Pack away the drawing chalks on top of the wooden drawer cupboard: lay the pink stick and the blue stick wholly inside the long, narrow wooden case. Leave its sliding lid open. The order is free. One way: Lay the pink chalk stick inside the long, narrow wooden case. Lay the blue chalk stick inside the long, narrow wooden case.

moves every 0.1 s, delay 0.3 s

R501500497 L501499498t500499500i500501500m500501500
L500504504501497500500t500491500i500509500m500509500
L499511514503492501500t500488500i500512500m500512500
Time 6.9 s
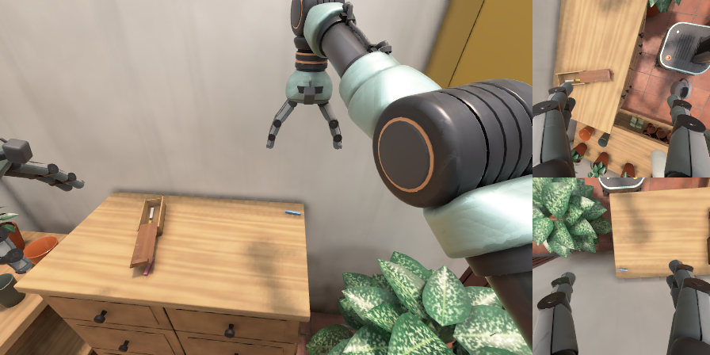C534 R520555370500600500400500510126t500425646i512574647m488574647e540522296 L413564319520595523512521403126t500575645i512426647m488426647e362545247

R502499498 L499518524506488501500t500489500i500511500m500511500e500534524
L500521529508485501500t500492500i500511500m500511500e503553536
L502525535509482500500t500494500i500511500m500511500e508563540
L501528539510478500500t500494500i500511500m500511500e514556535
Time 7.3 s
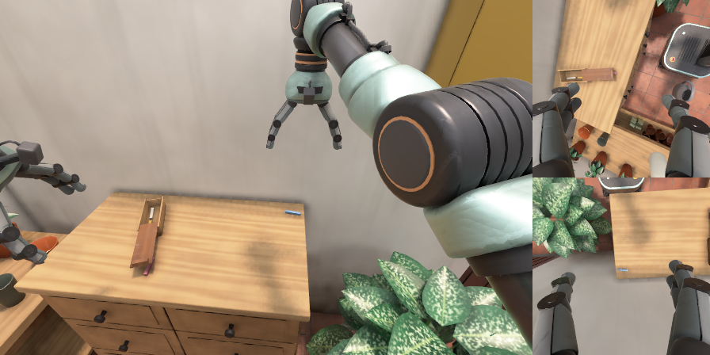C534 R520555369500600500400500510126t500425646i512574647m488574647e540521296 L412567323517595527518524405112t500565646i512436647m488436647e362547248

L502530541511475499500t500494500i500510500m500510500e520561534
Re500503502 L502532541513472497500t500493500i500504500m500504500e527564531
L502532538513471496500t500492500i500504500m500504500
L501530533513471495500t500499500i500501500m500501500
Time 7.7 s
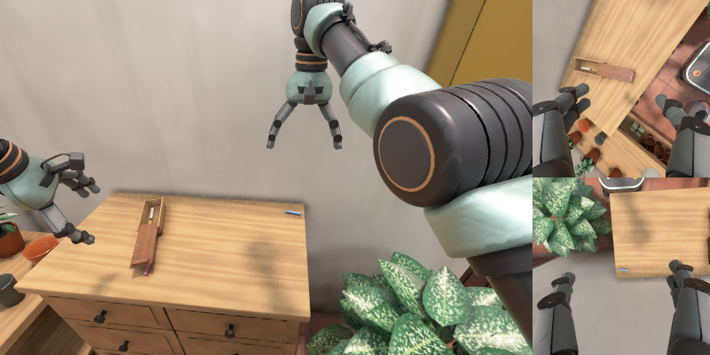C534 R520555370500600500400500510126t500425646i512574647m488574647e540521296 L412578338509590542543535417090t500557646i512449647m488449647e365568262

L500528528512472495500t500497500i500507500m500507500
L500526523512471494500t500499500i500501500m500501500
L500523519511471493500i500501500m500501500
L500521515511471492500t500489499i500507499m500507499
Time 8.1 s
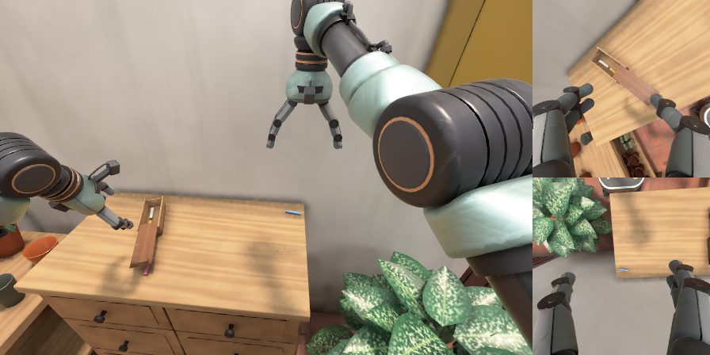C534 R520555369500600500400500510126t500425646i512574647m488574647e540522296 L412590354494581558573543447080t500551646i512453647m488453647e377592273

L500520512510471492500t500497500i500499500m500499500
L500519508509470492500
L500518505508470493500t500503500
L501519501507470493500
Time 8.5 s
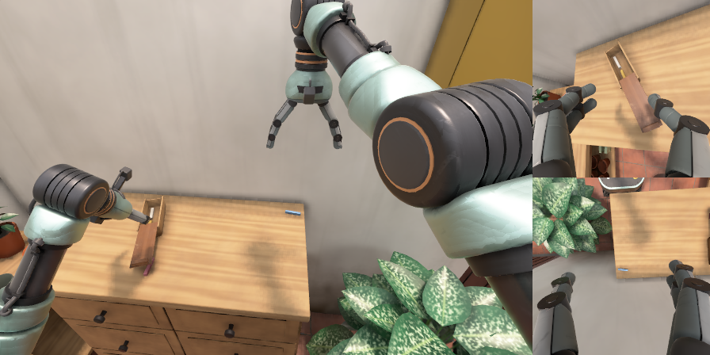C534 R520555369500600500400500510126t500425646i512574647m488574647e539522296 L411600362478574563591539487069t500544646i512459646m488459646e395612277

L503518498506470494500
L505517494505469495500
L506516491504469495500
L508516488503469496500
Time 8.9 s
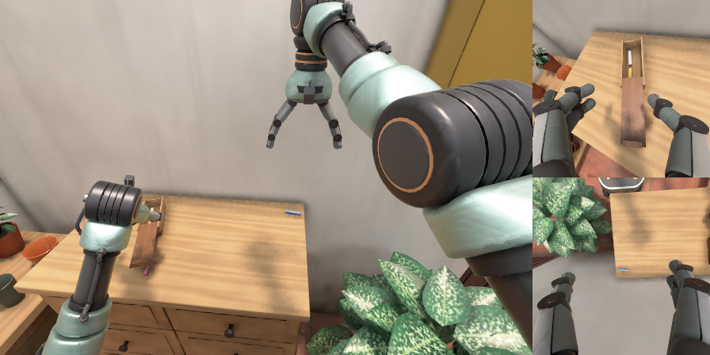C534 R520555369500600500400500510126t500425646i512574647m488574647e539522296 L411608364460571558592527530074t500546646i512455647m488455647e416624278

L509515487503468497500
L512515485502468499500
L515515485502469500500
L517519486502471502500
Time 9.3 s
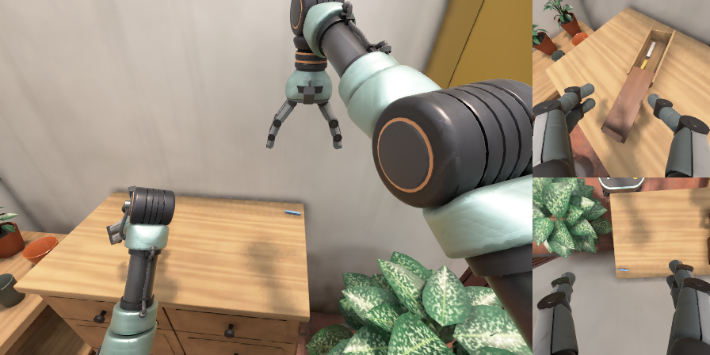C534 R520555369500600500400500510126t500425646i512574647m488574647e539522296 L413616360443572540571519567075t500547646i512455647m488455647e437628279

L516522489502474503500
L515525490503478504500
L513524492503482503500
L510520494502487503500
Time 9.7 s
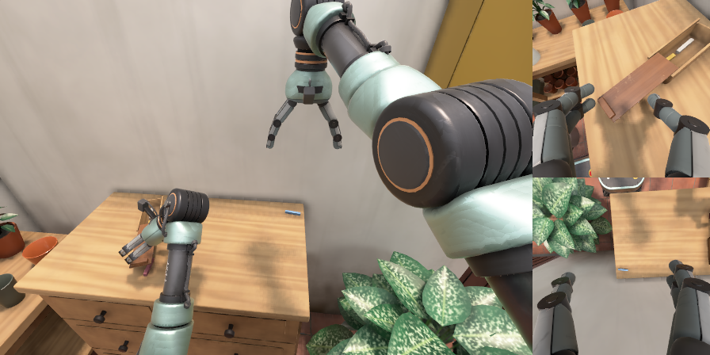C534 R520555369500600500400500510126t500425646i512574647m488574647e539522296 L419623354431571515537516591075t500547646i512455647m488455647e453626279

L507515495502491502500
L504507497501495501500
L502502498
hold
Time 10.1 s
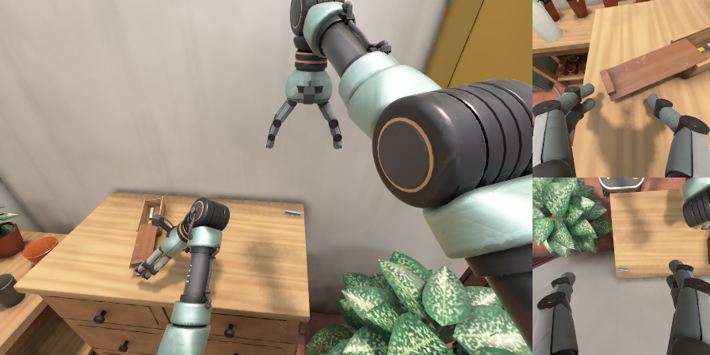C534 R520554369500600500400500510126t500425646i512574647m488574647e539522296 L424633351426567501514515598075t500547646i512455647m488455647e459625278

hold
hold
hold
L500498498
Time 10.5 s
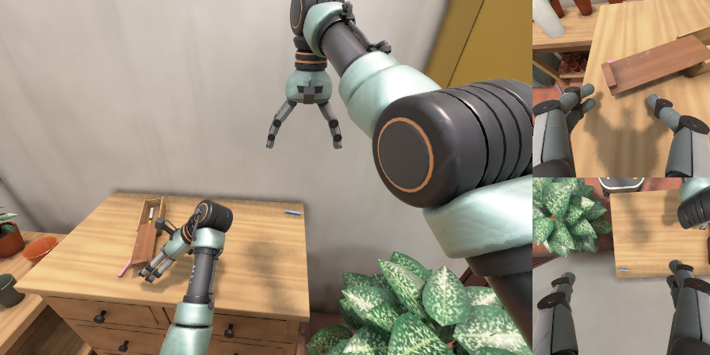C534 R520554369500600500400500510126t500425646i512574647m488574647e539522296 L424634350426567499511514598075t500547646i512455647m488455647e460625278

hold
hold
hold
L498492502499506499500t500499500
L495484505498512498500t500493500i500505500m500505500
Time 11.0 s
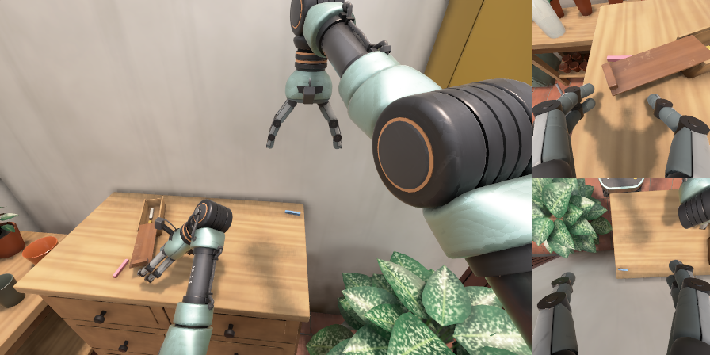C534 R520554369500600500400500510126t500425646i512574647m488574647e539522296 L424634350426567499511514598075t500547646i512455647m488455647e460625278

L492476508497518496500t500497500i500503500m500503500
L491473510497523496500t500494500i500505500m500505500
L489474512497528496500t500485498i500513499m500513499
L488479513497531496500t500500499i500501500m500501500
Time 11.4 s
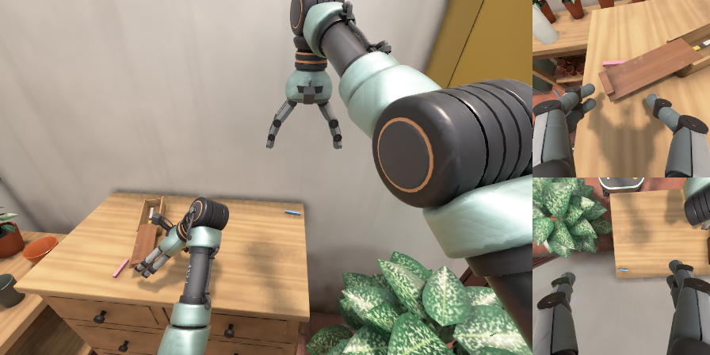C534 R520555369500600500400500510126t500425646i512574647m488574647e539522296 L423630352427569505522516596069t500543646i512457647m488457647e459625278

L486484513497533496500t500505500
L485489512497533496500
L485493511498532496500
L484496511498532496500t500501500
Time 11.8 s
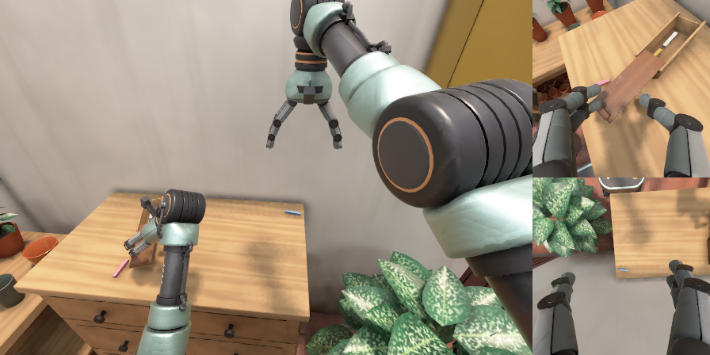C534 R520554369500600500400500510126t500425646i512574647m488574647e539522296 L419621358439574529559517579056t500537645i512463647m488463647e452627279

L484498510497532496500
L484499509497532497500
L484500507496533497500
L483500505496533496500
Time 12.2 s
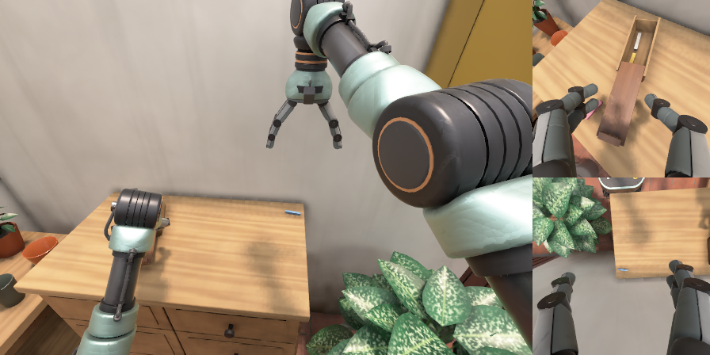C534 R520554369500600500400500510126t500425646i512574647m488574647e539522296 L413619363460577549588516545065t500542645i512460647m488460647e427627277

L482499503496532496500
L481498501497532497500
L480499499498532497500
L479499497499532497500
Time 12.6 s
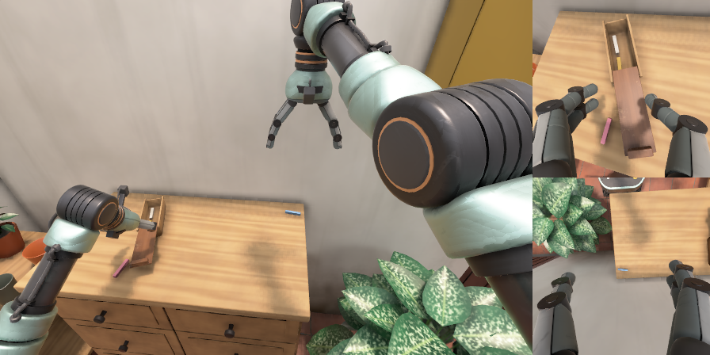C534 R520554369500600500400500510126t500425646i512574647m488574647e539522296 L407619367488582557599514500066t500542645i512460647m488460647e394615271

L478501495501532496500
L479503493503531495500
L479505490505530494500
L481507488506527493500
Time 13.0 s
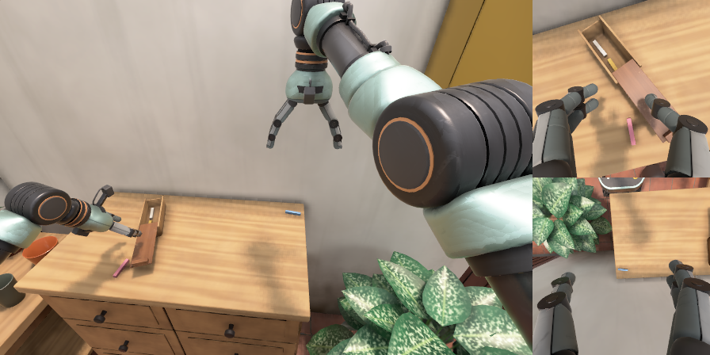C534 R520554369500600500400500510126t500425646i512574647m488574647e540522296 L399619366516583553590511457066t500542645i512460647m488460647e373595262

L481510485508526491500
L483512483509524490500
L485512481511522489500
L487511481511519489500
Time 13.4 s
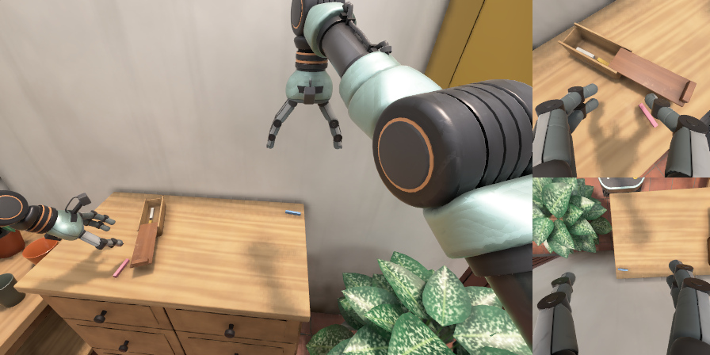C534 R520554370500600500400500510126t500425646i512574647m488574647e540522296 L391622363543577547566508426066t500542645i512460647m488460647e366582256

L490508483510514491500
L494505487508510494500
L498503492505506497500
L501500496
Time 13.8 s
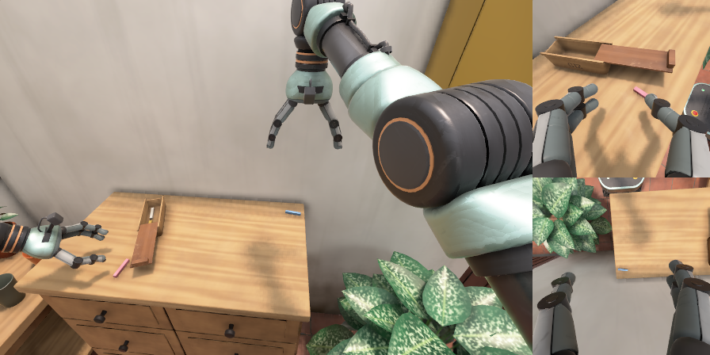C534 R520555370500600500400500510126t500425646i512574647m488574647e540522296 L385627356566562541544511411066t500542645i512460647m488460647e367583255

hold
hold
hold
hold
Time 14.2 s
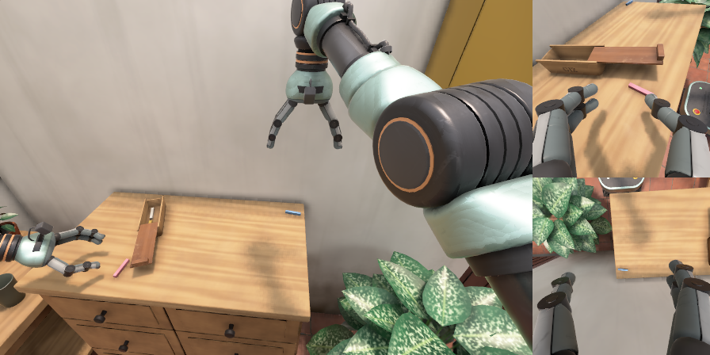C534 R520555370500600500400500510126t500425646i512574647m488574647e540522296 L384628354572557540538515409066t500542645i512460647m488460647e368586255

hold
L501498498
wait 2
L506505500500499500500
L511513502
L512519502500498500500
L509520502500498500500
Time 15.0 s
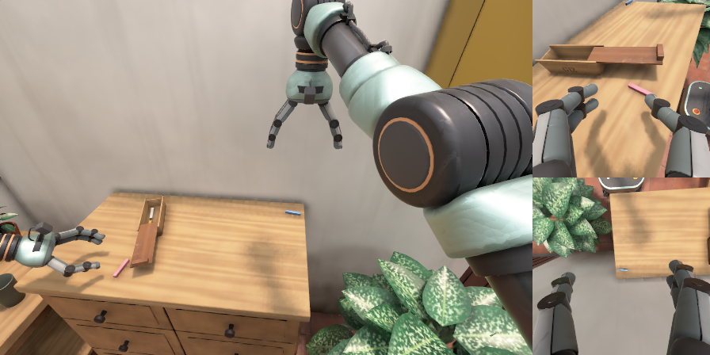C534 R520554370500600500400500510126t500425646i512574647m488574647e540522296 L384628353572557540538515409066t500542645i512460647m488460647e367586255

L505517500
L503512499
L501506498
hold
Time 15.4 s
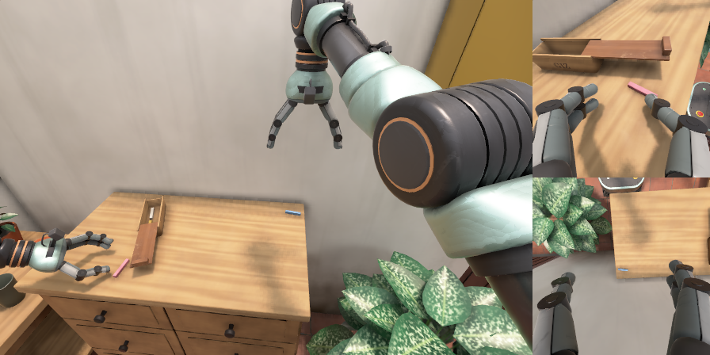C534 R520555370500600500400500510126t500425646i512574647m488574647e540522296 L387635355571557541541514410066t500542645i512460647m488460647e370591255

hold
hold
L504499497
L508499495
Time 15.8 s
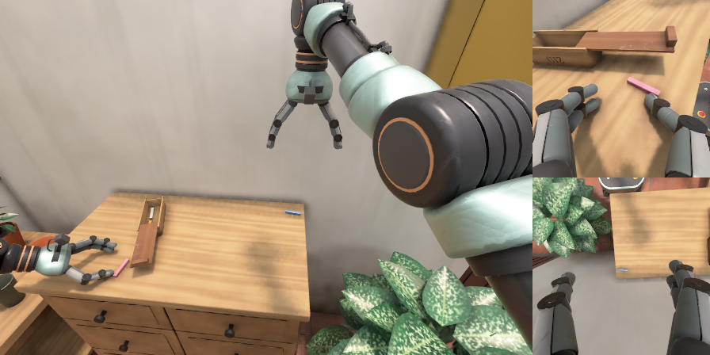C534 R520554370500600500400500510126t500425646i512574647m488574647e540522297 L388639355571557541541514410065t500542645i512460647m488460647e371594256

L512499494
L513499495
L513499496
L513499497t500502501
L513499499
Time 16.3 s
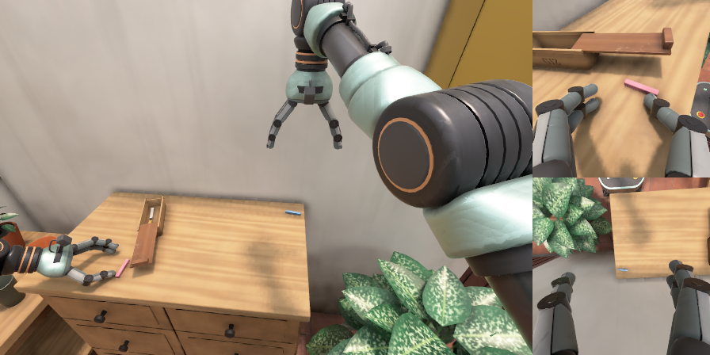C534 R520555370500600500400500510126t500425646i512574647m488574647e540522296 L390639354571557541541514410064t500541645i512460647m488460647e370592254

L512499500
L509499500t500502500
R501500498 L507499500
L503496498
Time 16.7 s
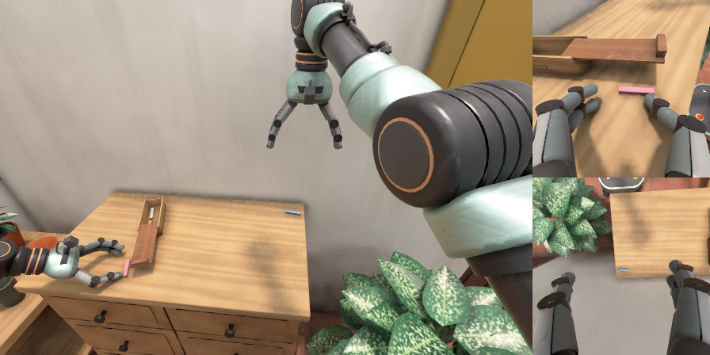C534 R520555370500600500400500510126t500425646i512574647m488574647e540522297 L395639353571557541541514410065t500541646i512460647m488460647e369591252

L501492496
L503488492
L507488489t500499500
L509491489
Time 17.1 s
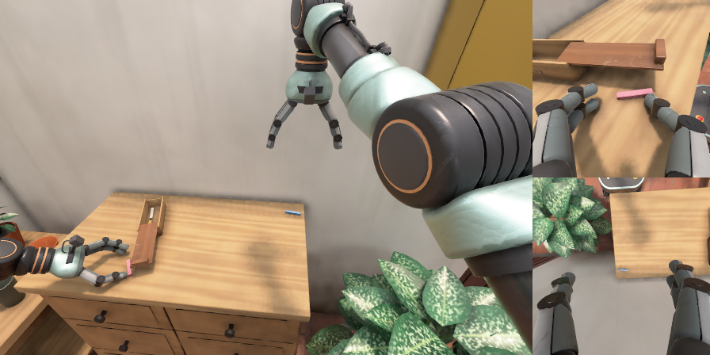C534 R520555370500600500400500510126t500425646i512574647m488574647e540522297 L397639353571557541541514410066t500543646i512460647m488460647e369591252

L508494492
L505497495
L502498497
hold
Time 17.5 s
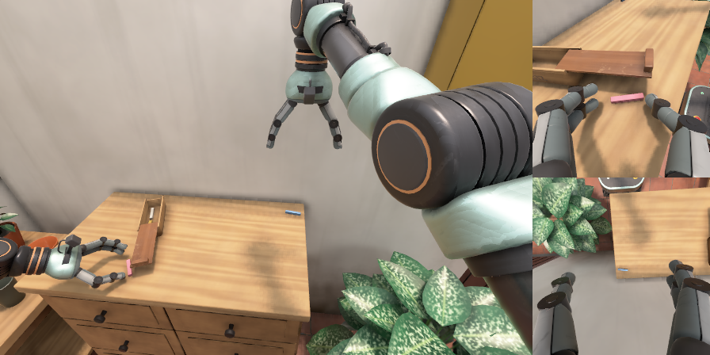C534 R520554370500600500400500510126t500425646i512574647m488574647e540522297 L399635350571558541541514410066t500543646i512460647m488460647e365581249

hold
L504504498500499500500
L507510499501498500500
L508511500501498500500
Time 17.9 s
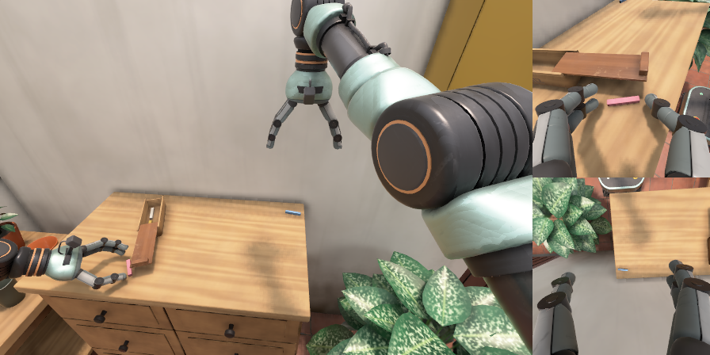C534 R520555370500600500400500510126t500425646i512574647m488574647e540522297 L400635349571557541541514410066t500542646i512460647m488460647e364578249

L507508501
L505504501
hold
hold
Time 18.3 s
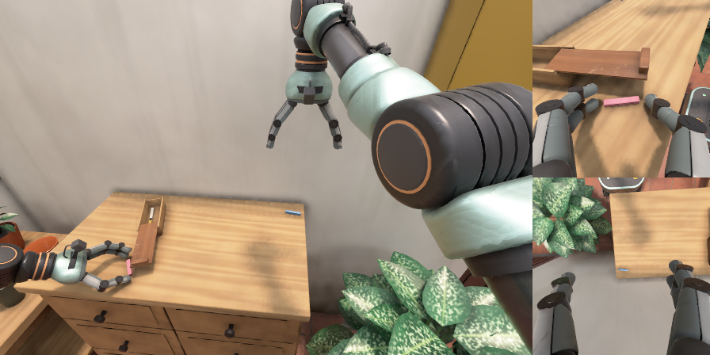C534 R520555370500600500400500510126t500425646i512574647m488574647e540522297 L402638350570557543543515411066t500542646i512460647m488460647e365583248

hold
Lt500492500i500508500m500508500
Lt500488500i500512500m500512500
Lt500492500i500507500m500507500
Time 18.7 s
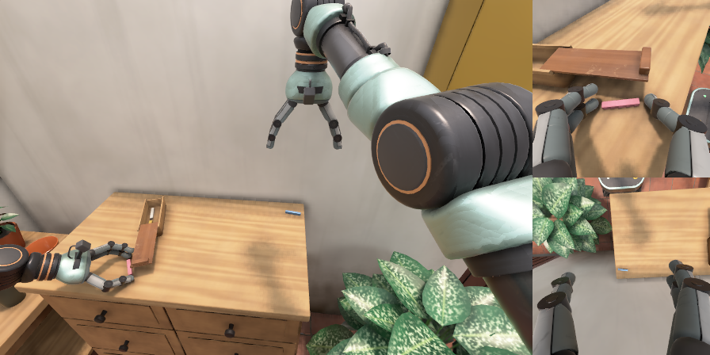C534 R520555370500600500400500510126t500425646i512574647m488574647e540523297 L403639351570557543543514411065t500542645i512460647m488460647e366586248

L500501499i500503499m500503499
Lt500494499i500502499m500505499
Lt500492498i500504498m500507498
Li500503499
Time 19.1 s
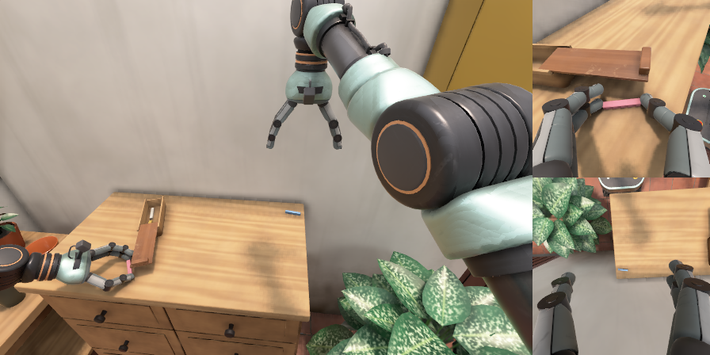C534 R520555370500600500400500510126t500425646i512574647m488574647e539523297 L403639350570557543543514411051t500535646i512468647m488466647e366586248

Lt500490499i500504500m500509499
Lt500491499i500503500
Li500503500m500510499
Lm500512499
L497497501500500501500t500491498i500502500m500512498
L492492504499500503500
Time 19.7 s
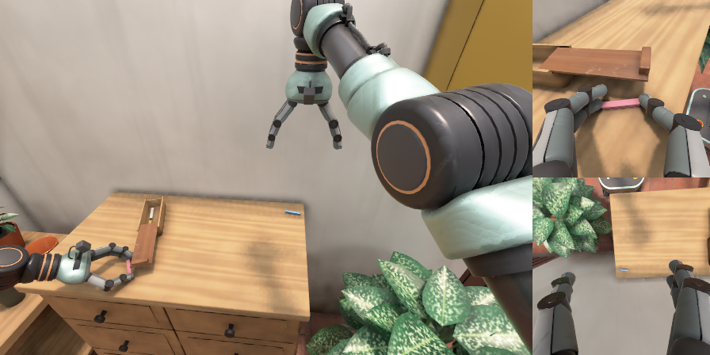C534 R520555370500600500400500510126t500425646i512574647m488574647e539523297 L403639350570557543543514411047t500533645i512474645m488465647e366586248

L487484509499501505500
L484477515500503507500
L485475521500504509500
L488475528500504511500
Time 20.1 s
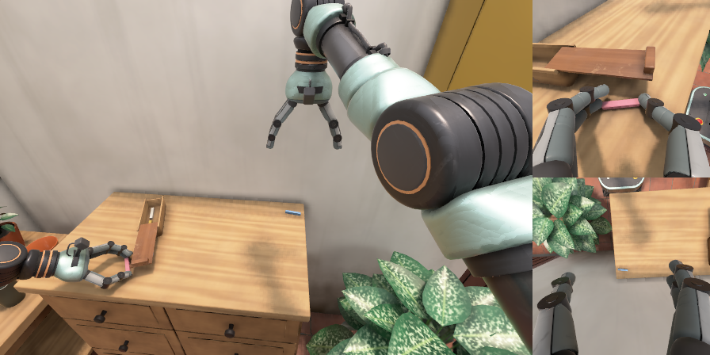C534 R520555370500600500400500510126t500425646i512574647m488574647e540523297 L401638352569559542542514411045t500533645i512476645m488466647e366586249

L490477534501504513500
L492480539501504514500
L495484543501504515500
L498487546501503515500
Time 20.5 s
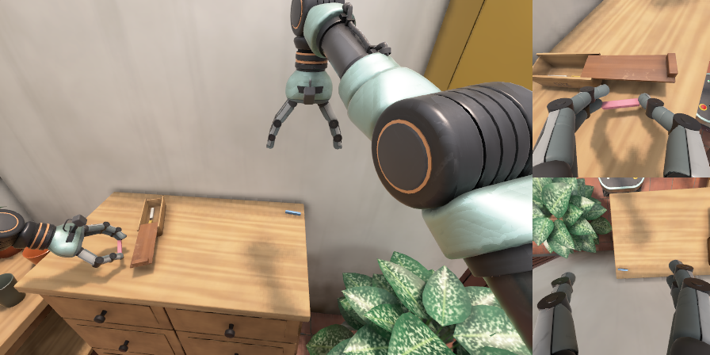C534 R520555370500600500400500510126t500425646i512574647m488574647e540522297 L395629361563567538535519408045t500533645i512476645m488465647e370591258

L499488550500503517500
L500491546499503517500
L502493541499503516500
L502496531499502513500
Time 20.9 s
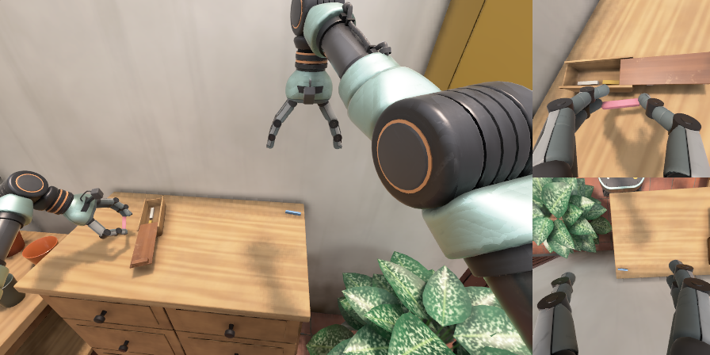C534 R520555370500600500400500510126t500425646i512574647m488574647e540522296 L392623379551578536526526407045t500533645i512476645m488465647e385597281

L502498522499501510500
L501499511
hold
L500499499501500501500
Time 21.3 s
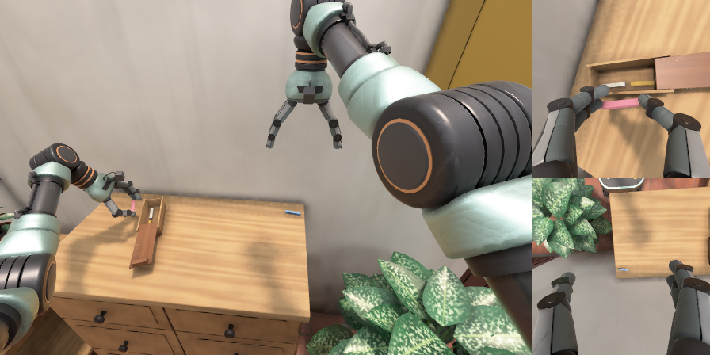C534 R520555369500600500400500510126t500425646i512574647m488574647e539522296 L392621395536587532517528405045t500533645i512476645m488465647e400586302

hold
hold
L506499500500498500500
L512501503499497499500
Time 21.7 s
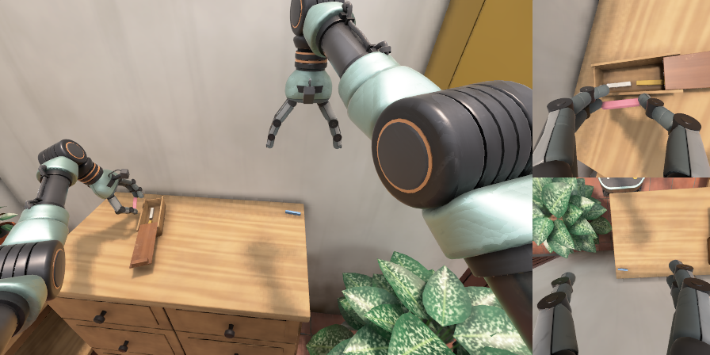C534 R520554369500600500400500510126t500425646i512574647m488574647e539522296 L393622397534589532515528405045t500533645i512476645m488465647e403582305

L518505506498495498500
L521509508498493498500
L518515507498494498500
L511519503
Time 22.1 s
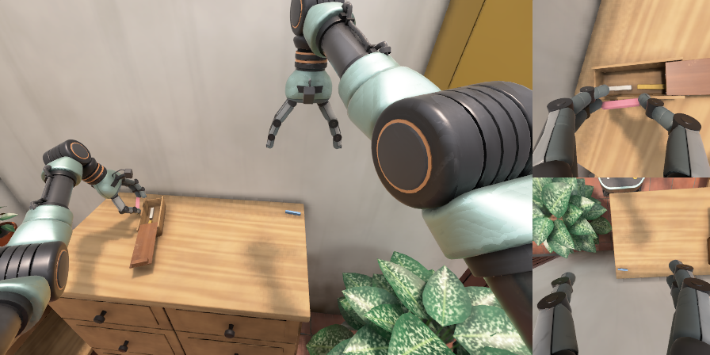C534 R520554369500600500400500510126t500425646i512574647m488574647e539522296 L395622398533589532518527406045t500533645i512476645m488465647e404583305

L505519500500499500500
L502516498
L501512498
L501509498
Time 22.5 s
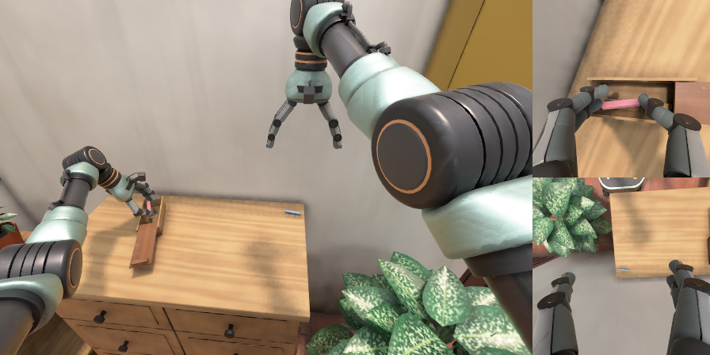C534 R520555369500600500400500510126t500425646i512574647m488574647e539522296 L401629401533589532525524406045t500533645i512476645m488465647e408584307

hold
L502500498
hold
hold
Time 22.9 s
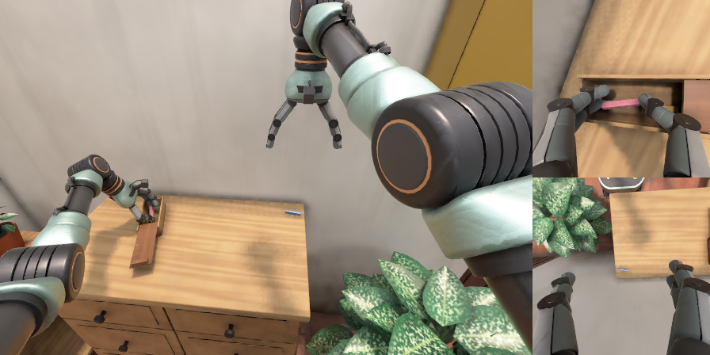C534 R520555369500600500400500510126t500425646i512574647m488574647e539522296 L401635401533589532525525406045t500533645i512476645m488465647e408585307

Lt500493499m500511498
Lt500497500m500504500
Lt500501500m500499500
Lt500502500i500498500m500498500
Lt500503500i500496500m500497500
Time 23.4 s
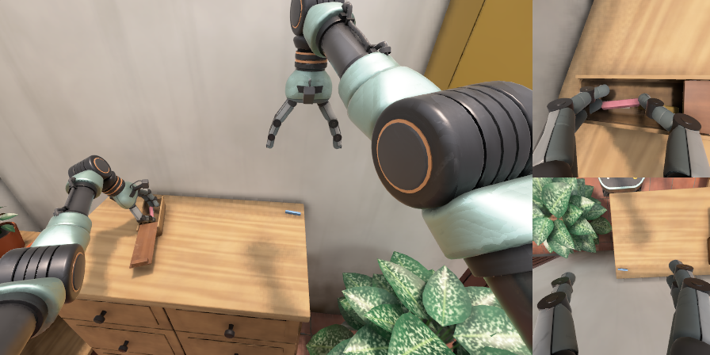C534 R520554369500600500400500510126t500425646i512574647m488574647e539522296 L401635401533589532525525406045t500533645i512476645m488465647e408586307

Lt500504500i500495500m500496500
Lt500507500i500487501m500494500
Lt500505500i500488501m500497499
hold
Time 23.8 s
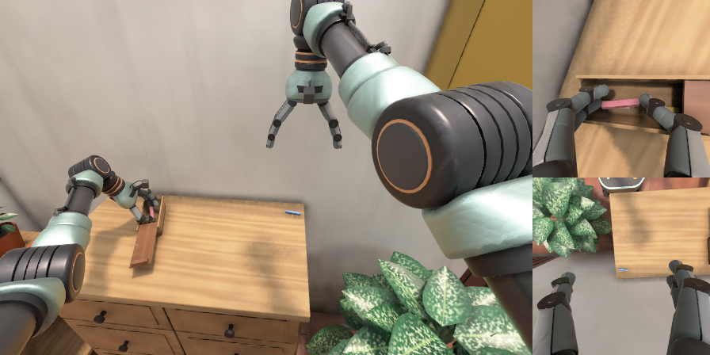C534 R520554369500600500400500510126t500425646i512574647m488574647e539522296 L401635401533589532525525406049t500535645i512474645m488463647e408586307

Li500495500
hold
hold
L502486498
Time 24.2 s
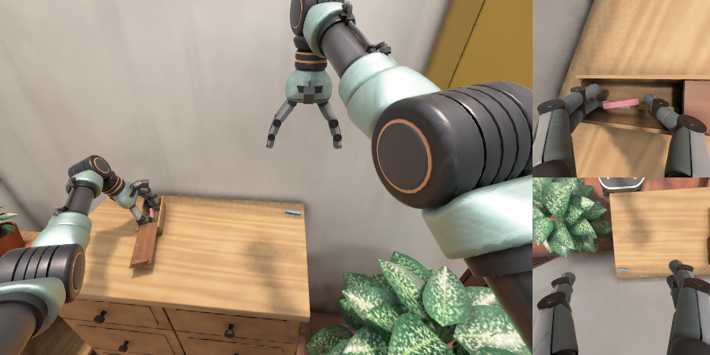C534 R520554369500600500400500510126t500425646i512574647m488574647e539522296 L401635401533589532525525406063t500541645i512462646m488459647e408586307

L505472498
L514459498
L526456498500500499500
L541461498500500497500
L550470498501501495500
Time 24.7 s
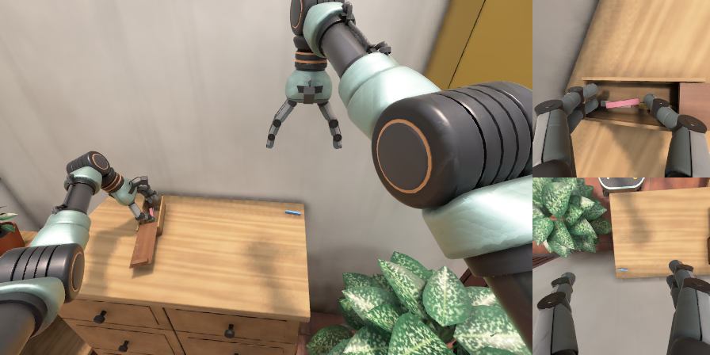C534 R520555369500600500400500510126t500425646i512574647m488574647e539522296 L402630401533589532525525406065t500541645i512460646m488459646e408585307

L555480498501502493500
L557485498501502492500
L558489498501502491500
L559490498501502491500
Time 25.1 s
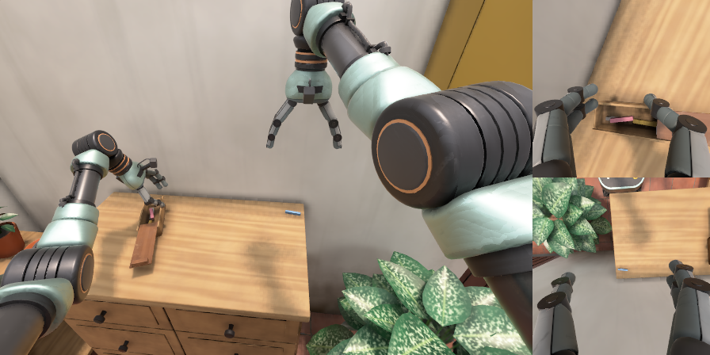C534 R520554369500600500400500510126t500425646i512574647m488574647e539522296 L416615401536587533526525407065t500541645i512460646m488459646e412588307

L559492498501503491500
L558492498501502491500
L559494498501502491500
L558494499501502491500
